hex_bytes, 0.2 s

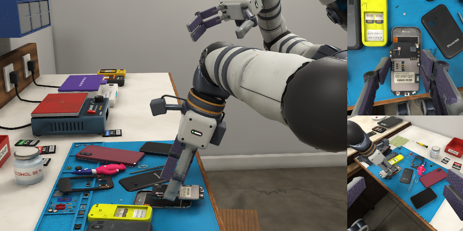R 87 94 870, -58 50 -64, -72 5 69, 120. L 0 328 629, -33 94 6, 7 -4 100, 50. Camera 374, 0 31 95, 100 0 0

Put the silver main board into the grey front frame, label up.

7FF8017FE7FF80080000080B82280D81E80B818B1D
